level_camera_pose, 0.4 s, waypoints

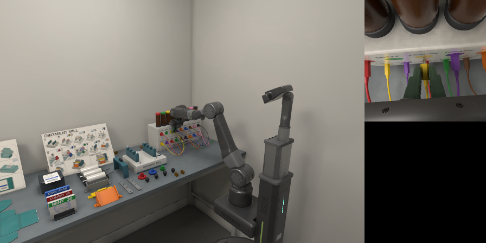R -75 578 1768, -29 89 36, 78 0 62, 12. Base. Camera 732, 0 27 96, 100 1 0
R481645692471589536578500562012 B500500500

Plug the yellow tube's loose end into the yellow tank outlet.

R478644697471589536578500562000 B499500500
